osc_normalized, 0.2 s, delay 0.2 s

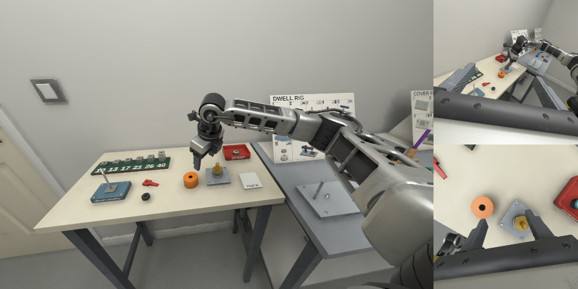R 508 -188 97, 30 2 -95, 47 -87 13, 72. L 431 265 355, 25 -95 -19, -97 -25 -1, 110. Base. Head -27 31. Camera 121 -41 402, 77 -39 -51, -45 -89 0

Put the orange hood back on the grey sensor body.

[0.007, 0.066, -0.009, -0.049, 0.094, 0.200, -0.31, 0.000, 0.000, 0.000, 0.000, 0.000, 0.000, -1.00, 0.000, 0.000, 0.000, 0.000, 0.000]
